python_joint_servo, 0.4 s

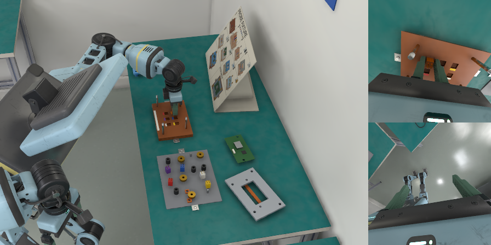R joints 29 131 36 121 142 -91 46, 328 -281 347, 0 0 -100, 0 -100 0, 110. L joints 143 104 -118 114 83 -87 39, 335 551 31, 0 0 -100, 46 -89 0, 23. Torso joints 362. Base. Camera 785 -789 1337, -21 68 -70, 96 29 0
right.servo_j([0.500, 2.294, 0.635, 2.113, 2.472, -1.590, 0.808])
right.gripper.move(0.110)
left.servo_j([2.491, 1.810, -2.053, 1.985, 1.442, -1.513, 0.684])
left.gripper.move(0.023)
torso.move(0.362)
base.move(0.000, 0.000, 0.000)

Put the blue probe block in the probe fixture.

right.servo_j([0.501, 2.294, 0.635, 2.112, 2.472, -1.592, 0.808])
left.servo_j([2.547, 1.806, -1.987, 2.011, 1.483, -1.629, 0.703])
